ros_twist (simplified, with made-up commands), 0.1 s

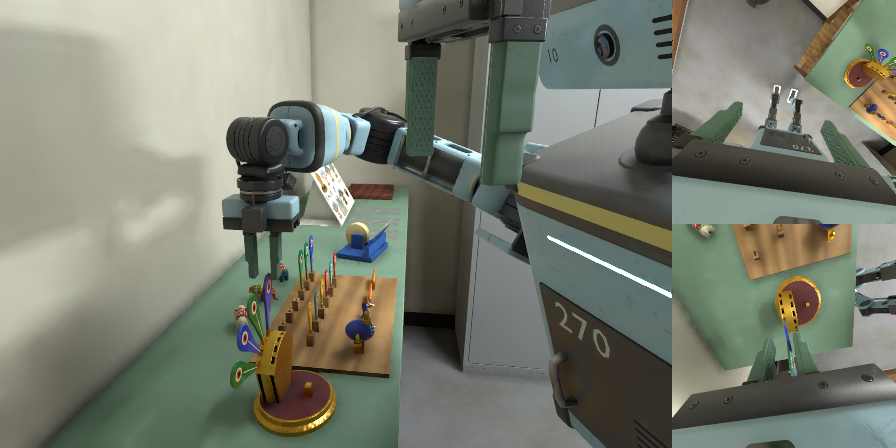R 488 -306 248, 1 2 -100, -93 36 0, 26. L 365 95 486, 0 0 -100, 0 -100 0, 110. Base. Camera 503 379 525, -18 -94 -28, -98 20 -1

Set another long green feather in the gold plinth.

right_twist: {linear: {x: -0.045, y: -0.186, z: -0.008}, angular: {x: 0.00, y: 0.00, z: 0.00}}
right_gripper: {position: 0.026}
left_twist: {linear: {x: 0.000, y: 0.000, z: 0.000}, angular: {x: 0.00, y: 0.00, z: 0.00}}
left_gripper: {position: 0.110}
cmd_vel: {linear: {x: 0.000, y: 0.000}, angular: {z: 0.00}}
